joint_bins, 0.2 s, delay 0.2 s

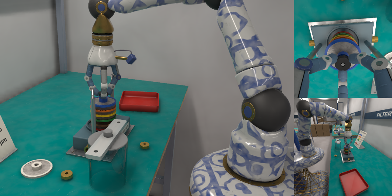R joints 72 36 69 93 -35 75 -36, 477 -192 163, 0 0 -100, 77 63 0, 23, tips 0 -20 145, 17 10 145, -17 10 146. Torso joints 421. Base. Camera 393 639 475, -6 -93 -36, -100 4 5

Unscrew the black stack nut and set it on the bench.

132 140 144 129 114 136 46 16 128 128 128 128 127 128 128 128 128 128 128 128 128
